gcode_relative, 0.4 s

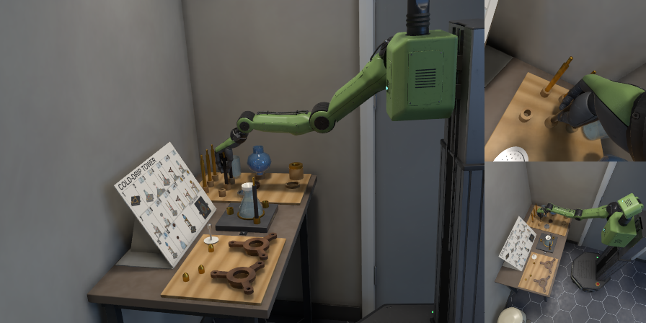R 698 -330 86, 0 0 -100, 92 -40 -1, 5, tips 17 41 125, 22 62 127, 3 59 127, -10 40 66. Base. Camera 380 1593 780, 12 -94 -32, -99 -10 -8

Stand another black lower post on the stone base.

G91 G1 X-0.1 Y0.8 Z5.3 A0.0 B0.0 C0.0 S0.0
M100 (thumb) -2.0 -2.3 0.1
M100 (index) -0.6 -1.5 -0.2
M100 (middle) 0.4 -1.0 -0.1
